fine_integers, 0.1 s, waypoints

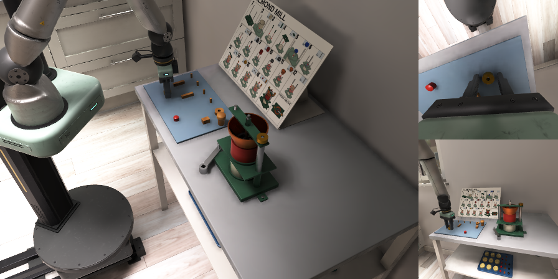R 308 312 24, 0 0 -100, -52 85 0, 41. Camera 821 -591 806, -26 66 -71, 93 36 -1
30804,31158,2361,-8550,30225,-12,4101

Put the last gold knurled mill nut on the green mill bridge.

31050,31057,2668,-8454,30238,-100,101
